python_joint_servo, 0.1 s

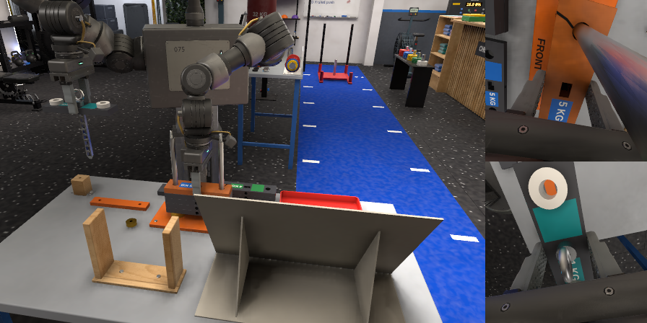R joints 147 44 -128 122 -74 35 90, 425 -335 327, 0 0 -100, 93 -36 0, 50. L joints 106 -11 -119 80 -60 19 71, 523 -47 112, 3 -1 -100, 93 -36 4, 50. Torso joints 775. Base. Camera 1349 -108 591, -88 19 -44, 21 98 1
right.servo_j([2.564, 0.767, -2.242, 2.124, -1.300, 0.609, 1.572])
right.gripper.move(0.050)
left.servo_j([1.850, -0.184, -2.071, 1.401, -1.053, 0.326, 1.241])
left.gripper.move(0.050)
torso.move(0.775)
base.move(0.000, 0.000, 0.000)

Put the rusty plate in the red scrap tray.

right.servo_j([2.576, 0.767, -2.237, 2.131, -1.304, 0.618, 1.578])
right.gripper.move(0.040)
left.servo_j([1.887, -0.172, -2.044, 1.426, -1.072, 0.343, 1.251])
left.gripper.move(0.040)
